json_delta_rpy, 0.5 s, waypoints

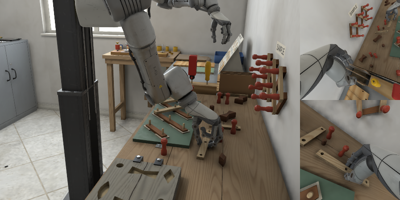R 481 -385 846, 0 0 -100, 98 -20 0, 19, tips 15 31 134, 26 66 136, 7 66 136, -11 43 71. L 562 248 1108, 0 0 -100, -71 71 0, 46, tips 13 -20 134, 26 -82 135, 6 -81 135, -11 -43 71. Camera 413 -1218 1275, -14 94 -33, 99 14 0

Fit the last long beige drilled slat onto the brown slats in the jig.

{"right": {"position": {"x": -2.6, "y": 1.0, "z": 12.8}, "rotation": {"roll": 0.0, "pitch": 0.1, "yaw": 0.0}, "grip": 0.02, "thumb": {"thumb_x": 1.0, "thumb_y": 12.0, "thumb_z": -3.0}, "index": {"index_x": -1.9, "index_y": -6.8, "index_z": -1.7}, "middle": {"middle_x": -0.1, "middle_y": -6.3, "middle_z": -2.6}, "ring": {"ring_x": 0.0, "ring_y": 0.0, "ring_z": -5.3}}, "left": {"position": {"x": 0.2, "y": -0.5, "z": 0.2}, "thumb": {"thumb_x": -0.1, "thumb_y": -0.2, "thumb_z": 0.0}, "index": {"index_x": 0.0, "index_y": -0.1, "index_z": 0.1}, "middle": {"middle_x": 0.0, "middle_y": 0.2, "middle_z": -0.1}, "ring": {"ring_x": 0.0, "ring_y": 0.0, "ring_z": -0.7}}}
